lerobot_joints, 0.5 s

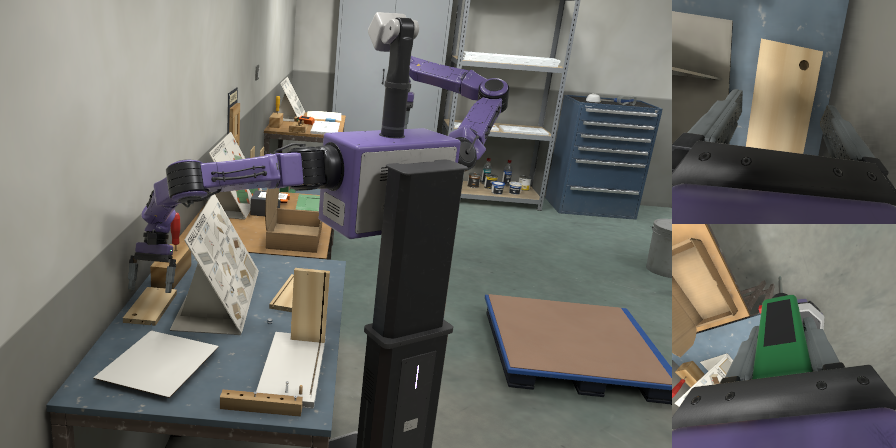R joints 151 54 45 94 81 120 28, 481 -330 463, 0 0 -100, -64 -77 0, 46. L joints 73 82 75 89 47 98 128, 345 569 69, -35 23 -91, 55 83 0, 94. Torso joints 826. Base. Camera -1328 1007 878, 80 -50 -33, -50 -86 7
{"right_j1.pos": 150.9, "right_j2.pos": 53.8, "right_j3.pos": 45.3, "right_j4.pos": 94.4, "right_j5.pos": 81.2, "right_j6.pos": 119.9, "right_j7.pos": 27.9, "right_grip.pos": 49, "left_j1.pos": 72.8, "left_j2.pos": 82.2, "left_j3.pos": 75.4, "left_j4.pos": 89.0, "left_j5.pos": 47.4, "left_j6.pos": 97.6, "left_j7.pos": 128.1, "left_grip.pos": 100, "t1.pos": 826.4, "forward.pos": 0.0, "left.pos": 0.0, "turn_left.pos": 0.0}

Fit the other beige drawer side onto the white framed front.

{"right_j1.pos": 151.1, "right_j2.pos": 54.0, "right_j3.pos": 45.3, "right_j4.pos": 94.6, "right_j5.pos": 81.1, "right_j6.pos": 119.9, "right_j7.pos": 27.9, "right_grip.pos": 38, "left_j1.pos": 67.0, "left_j2.pos": 78.5, "left_j3.pos": 77.1, "left_j4.pos": 84.3, "left_j5.pos": 49.9, "left_j6.pos": 92.1, "left_j7.pos": 130.5, "left_grip.pos": 100, "t1.pos": 827.0, "forward.pos": 0.2, "left.pos": 0.0, "turn_left.pos": 0.0}
